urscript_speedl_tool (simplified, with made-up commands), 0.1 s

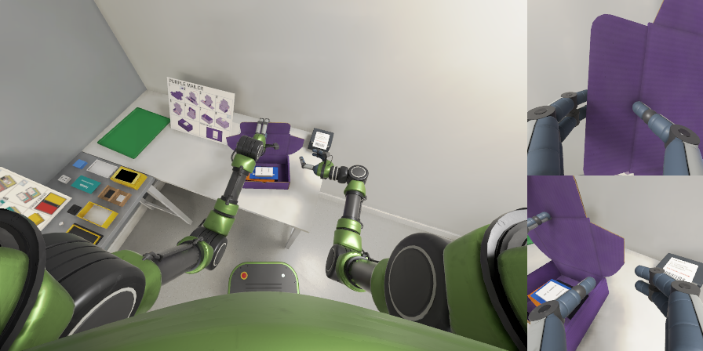R 211 723 524, -42 34 84, 90 0 44, 54, tips 0 -36 145, 12 35 147, -12 35 147. L 6 625 601, 24 20 95, -1 98 -21, 55, tips 0 33 145, 12 -41 146, -12 -38 146. Base. Head 0 60. Camera 906, 0 87 50, 100 0 0

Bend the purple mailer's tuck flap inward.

right: speedl(in_tool([0.000, 0.000, 0.000, 0.00, 0.00, 0.00]), a=5)
right: rq_move(145)
right: set_thumb([0.000, 0.000, 0.000])
right: set_index([0.000, 0.000, 0.000])
right: set_middle([0.000, 0.000, 0.000])
left: speedl(in_tool([0.005, 0.028, -0.024, 0.67, 0.00, 0.15]), a=5)
left: rq_move(118)
left: set_thumb([0.000, 0.032, 0.000])
left: set_index([0.000, -0.009, 0.001])
left: set_middle([0.000, -0.024, 0.010])
set_base([0.000, 0.000, 0.00])
set_head([0.00, 0.00])
